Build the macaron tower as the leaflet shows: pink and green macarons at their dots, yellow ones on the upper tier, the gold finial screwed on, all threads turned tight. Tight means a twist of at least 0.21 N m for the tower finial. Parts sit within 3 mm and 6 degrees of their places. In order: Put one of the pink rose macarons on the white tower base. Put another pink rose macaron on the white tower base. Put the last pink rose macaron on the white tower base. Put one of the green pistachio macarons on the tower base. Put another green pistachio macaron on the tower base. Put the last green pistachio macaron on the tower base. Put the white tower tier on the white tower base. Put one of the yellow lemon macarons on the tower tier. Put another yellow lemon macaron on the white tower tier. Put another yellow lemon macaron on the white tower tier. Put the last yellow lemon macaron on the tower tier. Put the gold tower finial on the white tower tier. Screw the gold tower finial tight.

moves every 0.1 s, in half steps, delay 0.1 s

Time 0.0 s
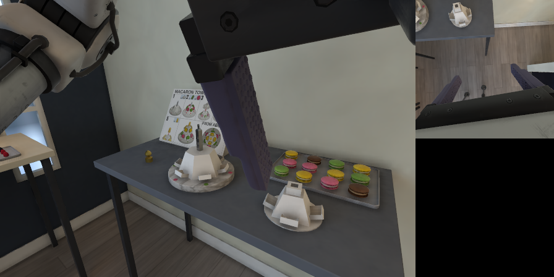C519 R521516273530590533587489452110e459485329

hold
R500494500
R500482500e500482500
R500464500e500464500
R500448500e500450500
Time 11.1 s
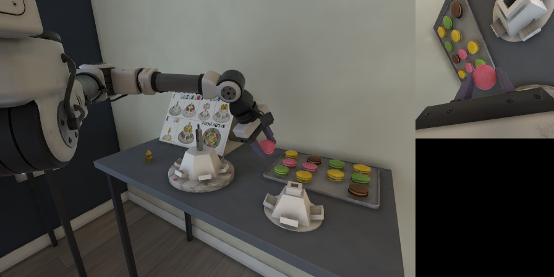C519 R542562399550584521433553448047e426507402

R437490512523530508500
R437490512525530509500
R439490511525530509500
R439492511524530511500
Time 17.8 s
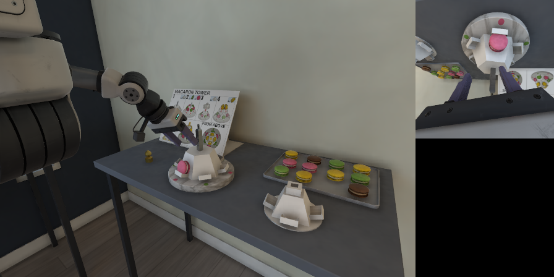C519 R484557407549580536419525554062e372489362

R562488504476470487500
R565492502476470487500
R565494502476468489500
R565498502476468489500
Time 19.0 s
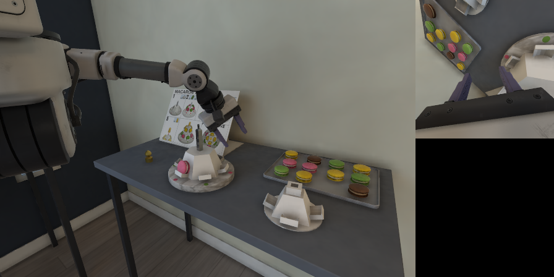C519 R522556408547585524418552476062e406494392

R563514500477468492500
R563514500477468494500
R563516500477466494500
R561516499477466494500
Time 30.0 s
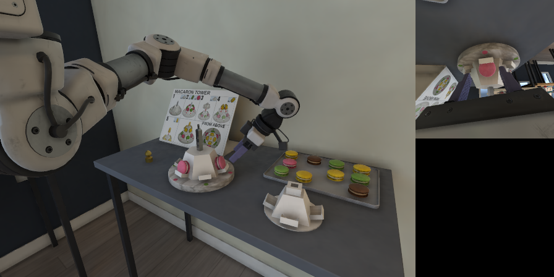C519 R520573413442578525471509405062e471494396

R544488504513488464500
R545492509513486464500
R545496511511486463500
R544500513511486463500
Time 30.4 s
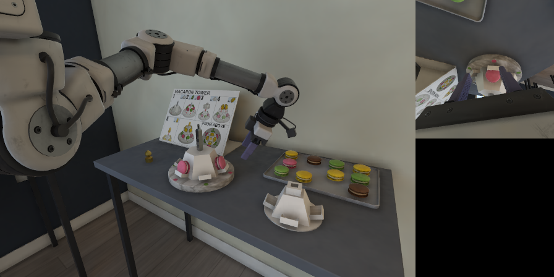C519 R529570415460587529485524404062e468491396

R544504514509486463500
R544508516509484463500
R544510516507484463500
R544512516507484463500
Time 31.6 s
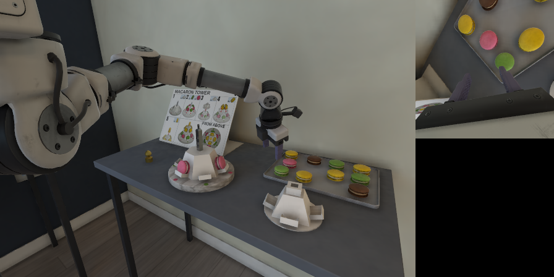C519 R556575424521591536539526412062e457499401

R547500509497486461500
R547500509497486461500
R547504509495486462500
R547512511495488464500
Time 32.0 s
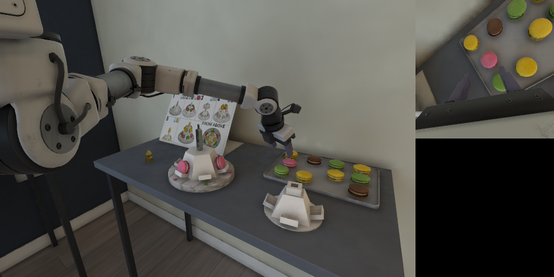C519 R565575425541583538554512416062e454505402

R540522514495492473500
R527530509497496483500
R515528507
R506522503
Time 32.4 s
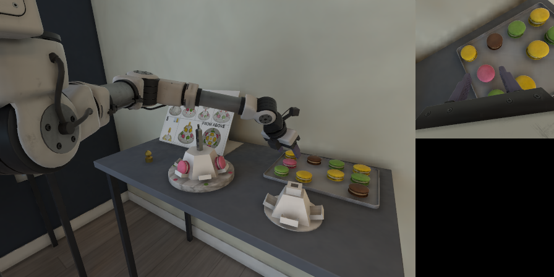C519 R572580428552577538559500419062e454514403

R504512501
hold
R500500500
hold
hold
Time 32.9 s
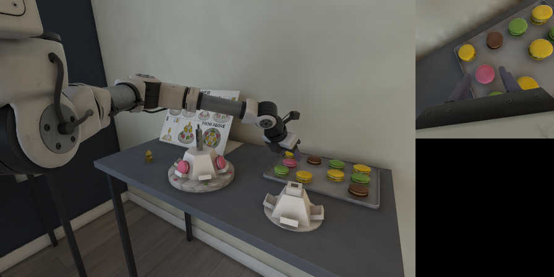C519 R573582428552577538559500419062e455516403

R502508502
R503516507
R505528507
R506534509
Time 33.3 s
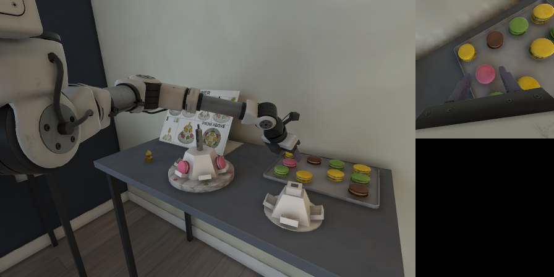C519 R573583429552577538559500419062e456517403

R505534505
R505528505
R504518503
R502510502
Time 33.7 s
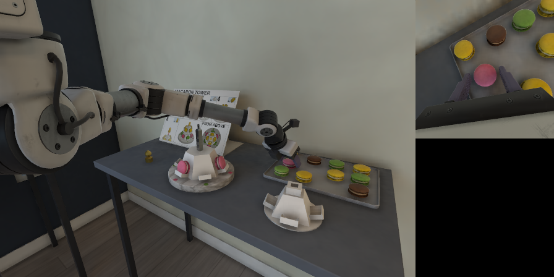C519 R574589430552577538559500419062e457521402

R500504500
hold
hold
R500500500500500500482
hold
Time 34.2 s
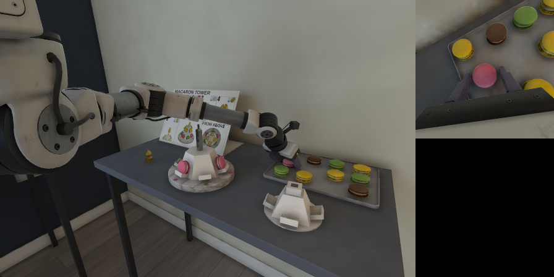C519 R575591430552577538559500419062e458522402

hold
hold
R500500500500500500494
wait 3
R500496500e502490500
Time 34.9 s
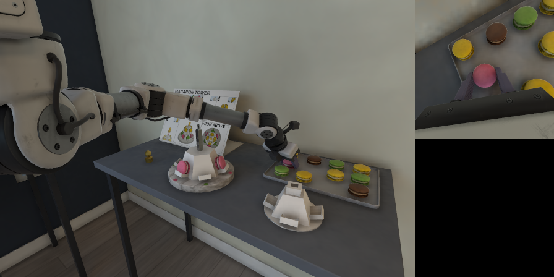C519 R575591430552577538559500419046e458522402

R500490500
R502476500
R498462502500498500500
R483446503498498500500
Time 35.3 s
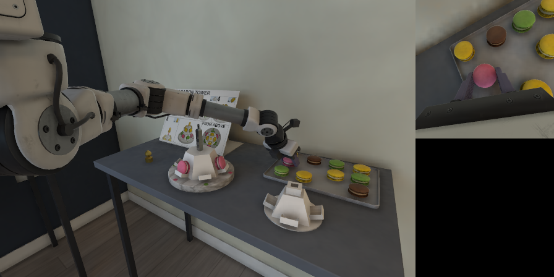C519 R575588430552577538559500419046e458520402

R464434505492496500500
R443436510481490503500
R429448509471486503500
R423462508465482503500
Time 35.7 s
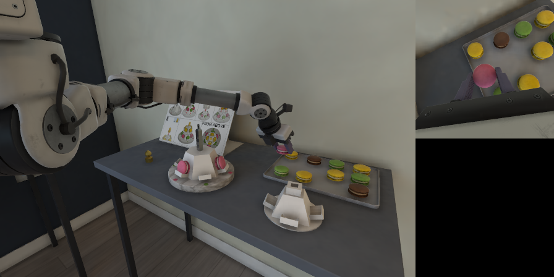C519 R567576431550580534563494423046e451513403

R423470510464480505500
R423474510464480507500
R423478510464480507500
R423478510464478507500
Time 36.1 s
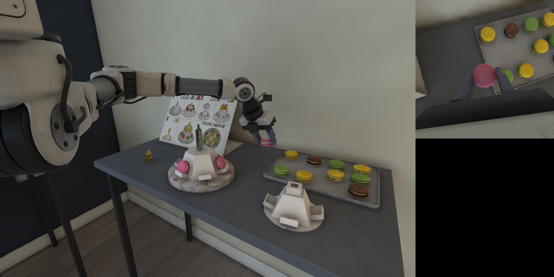C519 R551569433543588520573479435046e439509403

R422478512466478510500
R422476514466478510500
R422476514467478512500
R422476516467478512500
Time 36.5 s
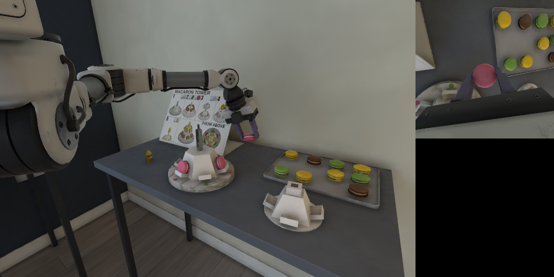C519 R536564435537593504583469453046e431508402

R424474516467478512500
R423474518469478514500
R425476518468478516500
R425480520470478517500
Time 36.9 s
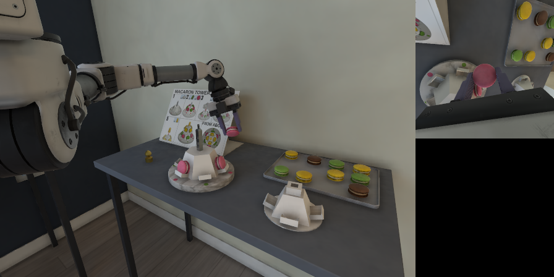C519 R520559438529595488591469473046e425506401

R423482522470476517500
R421484522472476519500
R421490520472478521500
R423502518472478521500
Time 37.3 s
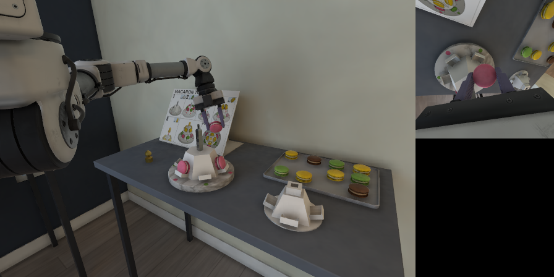C519 R505556442521594472597477494046e424504401

R426514516472480521500
R435536510474480521500
R447552500477482522500
R467564490482484519500
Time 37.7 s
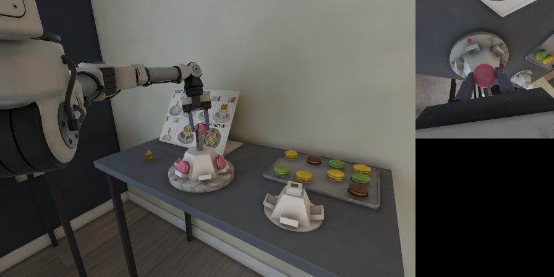C519 R491560445513589457599491511046e425506401

R485564485488490512500
R497554485
R500542488
R501526492
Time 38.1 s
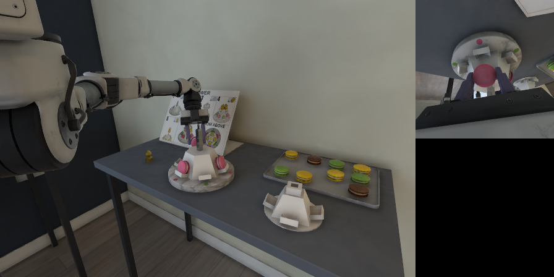C519 R488572442509586451599499517046e426512402

R501516494500500502500
R500508498
hold
hold
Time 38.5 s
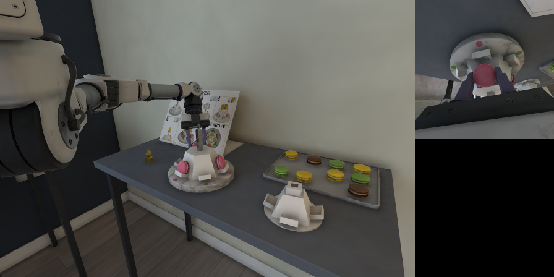C519 R488575441508586450599500517046e426514402

hold
R500502498
R501506496500500498500
R503516494
R503522494499498496500
R502524498
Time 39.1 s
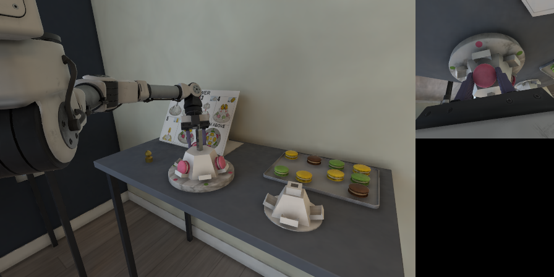C519 R488576441509587451599499517046e425515402

R499522504
R501518506
R499514506
R499510504
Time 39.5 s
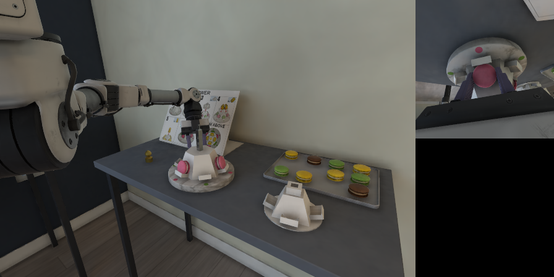C519 R488581441511586450598498518046e425518402

R500506502
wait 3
R500502500500500500516
hold
hold
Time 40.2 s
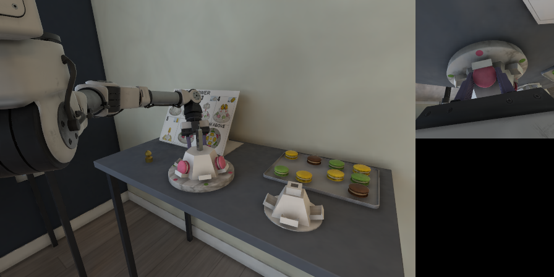C519 R488582441511586450598498518046e426518402

hold
hold
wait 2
R500496502
R499490506
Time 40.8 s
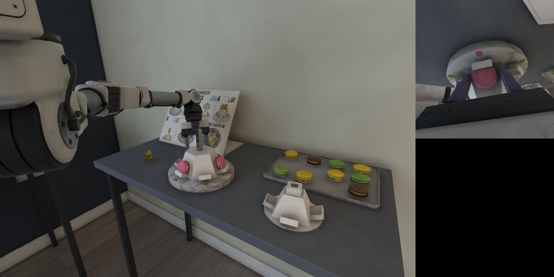C519 R488582441511586450598498518062e426518402

R500480512
R499470516
R499452528
R505438538504500501500
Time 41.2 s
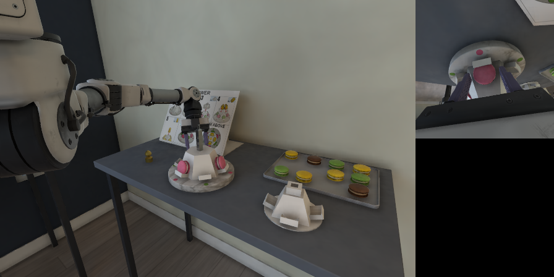C519 R488579444511586450598498518062e427517402

R535438543514502503500
R566450537524502504500
R594474520534502504500
R604494499538502505500
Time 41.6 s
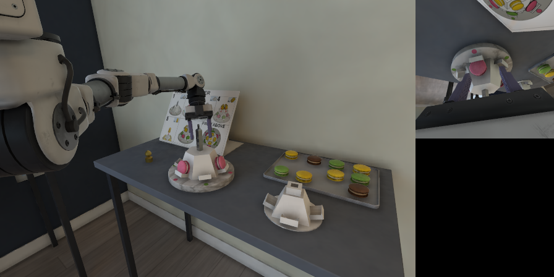C519 R494567451509590457599498517062e437511403

R606508479540502505500
R604510469540502504500
R600512458540502504500
R596512453540502504500
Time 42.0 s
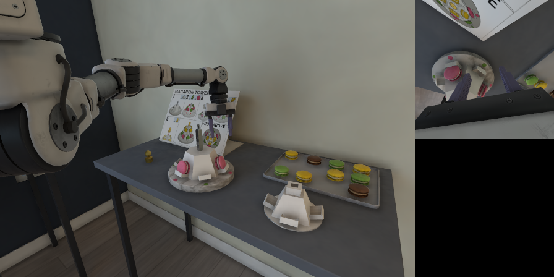C519 R515568449505598482599498516062e442504403

R594512447540502505500
R590510444538502505500
R589508440538502505500
R585508439540502504500
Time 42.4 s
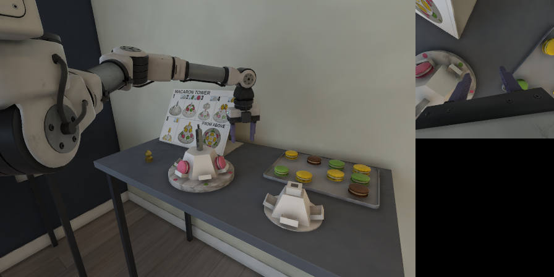C519 R534570438500600509599498514062e450498401

R581510436538502505500
R577510437536502505500
R570512440534502504500
R561514444530502504500
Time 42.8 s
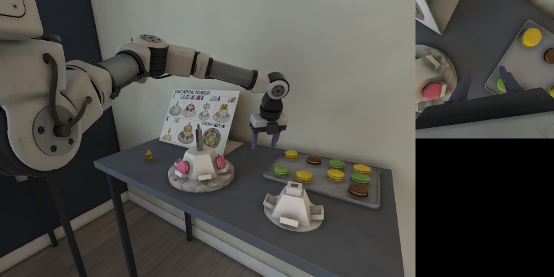C519 R550572426497594534599499513062e466493397

R552520453522500504500
R542526461512500502500
R526532479506500501500
R512532492
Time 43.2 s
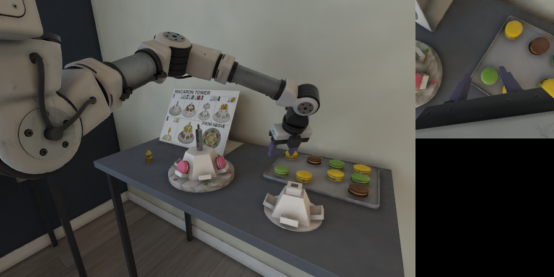C519 R561576416494587549599500512062e480494392

R504526501
R500516502
hold
R500502500
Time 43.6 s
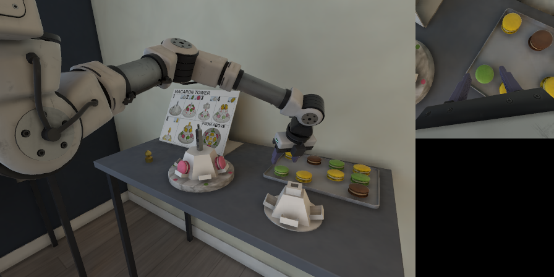C519 R562582416494587550599500512062e483497392

hold
hold
R498508502
R495518503
R495530505
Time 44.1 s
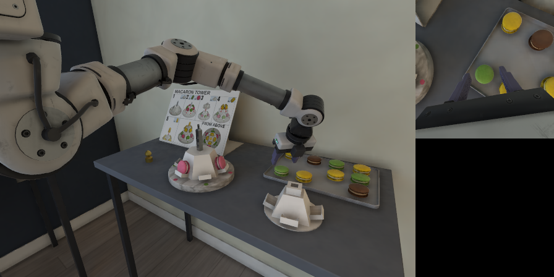C519 R562582416494587550599500512062e483497392

R495536505
R497536504
R499528504
R500518502
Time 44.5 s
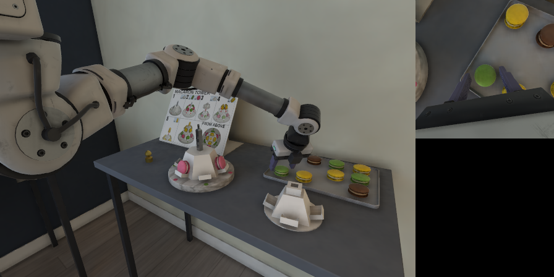C519 R561589417494587550599500512062e483501393

R500512502
hold
hold
hold
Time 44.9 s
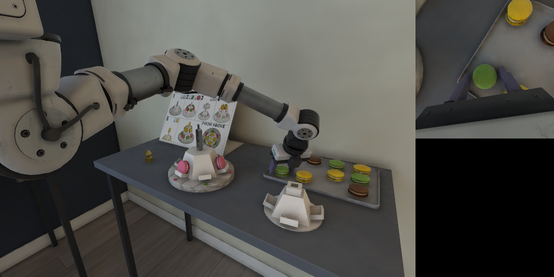C519 R561592417494587549599500512062e483503393

R500500500500500500481
hold
hold
hold
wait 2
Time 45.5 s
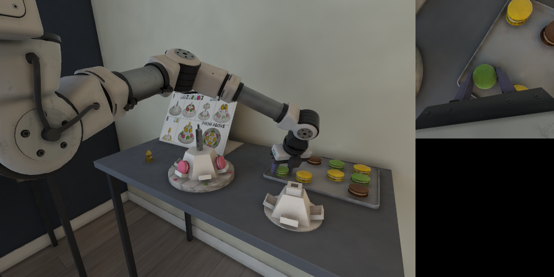C519 R561592417494587549599500512048e483503393

hold
R500500500500500500495
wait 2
R500496500
R500488500
R500474500
R497460504
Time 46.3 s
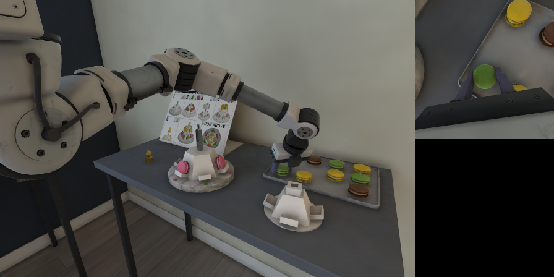C519 R561590417494587550599500512047e483502393

R484442509498498498500
R468428520497496495500
R451426535490490486500
R439434543486484479500
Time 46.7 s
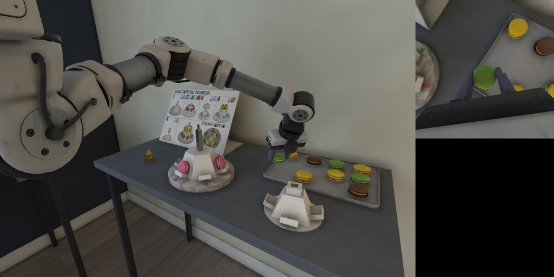C519 R557578420496587548599497513047e478495394

R431446550481480472500
R429454550479480472500
R428460549479478472500e388484513
R426464547477478473500
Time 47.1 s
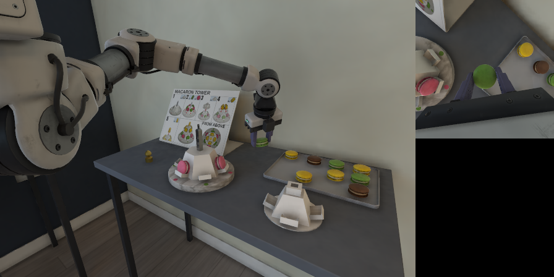C519 R544567429507593537594482528047e456489398

R424466547477478473500
R422468544476478475500
R419470540476478475500
R416472535474478477500
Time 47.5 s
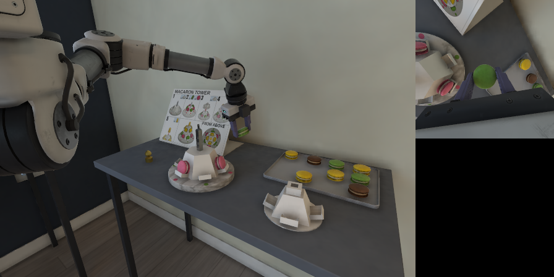C519 R529560438520595524584471546047e434489399

R413474530472476476500
R410478526472476478500
R407480519471478480500
R406482511471478480500
